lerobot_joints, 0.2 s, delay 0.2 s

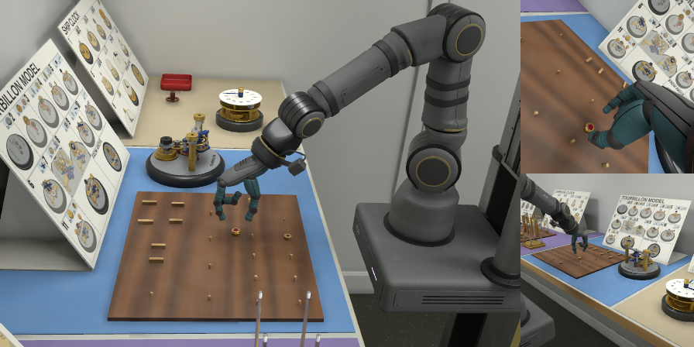R joints 20 -2 39 122 -18 24 36, 459 131 901, 0 9 -100, 100 -2 0, 21, tips 12 15 104, 13 62 105, 5 36 62. Torso joints 435. Base. Camera 509 1034 1477, -9 -88 -47, -100 6 6
{"j1.pos": 19.8, "j2.pos": -1.9, "j3.pos": 38.7, "j4.pos": 122.4, "j5.pos": -17.8, "j6.pos": 23.9, "j7.pos": 36.2, "grip.pos": 26, "thumb_x.pos": 12.5, "thumb_y.pos": 15.5, "thumb_z.pos": 104.2, "index_x.pos": 12.6, "index_y.pos": 62.2, "index_z.pos": 105.4, "middle_x.pos": 5.5, "middle_y.pos": 36.3, "middle_z.pos": 62.2, "t1.pos": 435.0, "forward.pos": 0.0, "left.pos": 0.0, "turn_left.pos": 0.0}

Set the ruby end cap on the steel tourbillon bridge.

{"j1.pos": 19.4, "j2.pos": 1.6, "j3.pos": 39.1, "j4.pos": 125.3, "j5.pos": -28.6, "j6.pos": 19.3, "j7.pos": 46.1, "grip.pos": 15, "thumb_x.pos": 12.5, "thumb_y.pos": 21.4, "thumb_z.pos": 104.2, "index_x.pos": 12.7, "index_y.pos": 54.4, "index_z.pos": 105.4, "middle_x.pos": 5.5, "middle_y.pos": 36.3, "middle_z.pos": 61.8, "t1.pos": 435.0, "forward.pos": 0.1, "left.pos": 0.0, "turn_left.pos": 0.0}
